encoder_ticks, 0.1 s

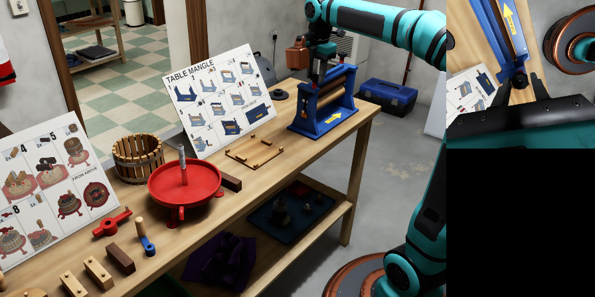R joints 19 -7 100 0 86 -103, 560 -171 228, 1 -1 -100, -100 10 -1, 41. Base. Camera -119 894 765, 61 -57 -55, -70 -71 -4
2263,1969,3183,2046,3031,874,41,0,0,2048

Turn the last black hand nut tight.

2262,1970,3183,2045,3032,471,41,0,0,2048
